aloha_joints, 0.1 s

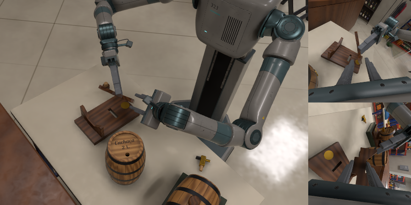R joints 24 59 -27 128 -107 50 -85, 563 -203 155, 49 68 -55, 49 30 82, 44. L joints 53 12 -38 90 -90 88 -4, 588 -94 201, -23 -78 -57, -82 -16 55, 40. Torso joints 752. Base. Camera 1166 328 1101, -54 -32 -78, -59 80 8
[0.933, 0.208, -0.671, 1.570, -1.563, 1.541, -0.067, 0.31, 0.414, 1.026, -0.476, 2.229, -1.866, 0.877, -1.478, 0.34, 0.752, 0.000, 0.000, 0.000]

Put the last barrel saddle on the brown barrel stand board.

[0.921, 0.181, -0.699, 1.561, -1.594, 1.519, -0.062, 0.31, 0.413, 1.027, -0.476, 2.229, -1.865, 0.875, -1.479, 0.27, 0.752, 0.000, 0.000, 0.000]
